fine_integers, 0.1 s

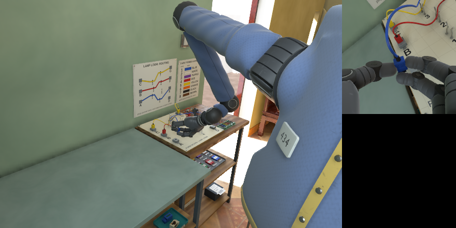R 241 -837 96, 55 -57 -61, -83 -26 -50, 5, tips 0 -15 159, 15 18 160, -15 6 159. Base. Camera 399 287 684, -10 -91 -40, -100 9 5
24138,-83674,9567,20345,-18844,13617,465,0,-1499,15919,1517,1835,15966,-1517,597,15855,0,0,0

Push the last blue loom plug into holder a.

24404,-85085,7269,20060,-17741,14026,0,0,-720,15414,1517,1047,15661,-1517,444,15795,-7,-4,0
